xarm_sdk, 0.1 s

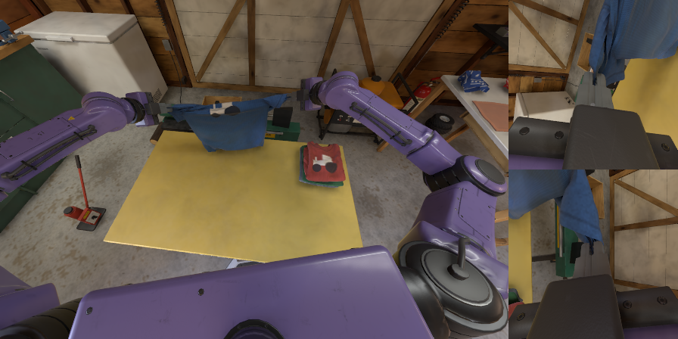R 663 -227 287, 74 37 -56, 60 0 80, 3. L 662 229 287, 75 -37 -55, -60 -1 -80, 4. Base. Head -8 58. Camera 120 -10 682, 53 -7 -85, -14 -99 0
right.set_servo_cartesian([662.6, -227.4, 287.4, 125.1, -12.5, 107.6])
right.set_gripper_position(31)
left.set_servo_cartesian([662.2, 228.8, 287.3, -124.6, -13.2, -107.7])
left.set_gripper_position(32)
base.move(0.0, 0.0, 0.0)
head.move(-7.9, 57.9)

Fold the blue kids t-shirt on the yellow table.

right.set_servo_cartesian([629.8, -227.4, 277.3, 127.5, -13.1, 107.0])
right.set_gripper_position(46)
left.set_servo_cartesian([629.4, 228.9, 276.9, -127.0, -14.2, -107.1])
left.set_gripper_position(51)
